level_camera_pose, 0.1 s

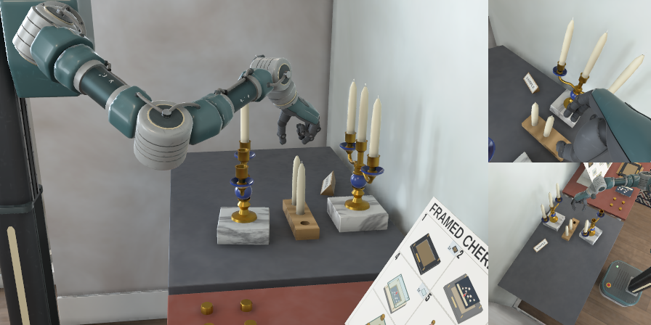R 119 413 1303, -15 94 31, 93 2 37, 39, tips 14 19 124, 24 73 126, 6 74 125, -10 40 65, -22 39 58. Base. Camera 671, 0 34 94, 100 1 0
R530603576485594531593502537039t500500500i500500500m500500500r500500500l500500500 B500500500

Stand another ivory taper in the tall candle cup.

R538613577477587543590502544039m500499500
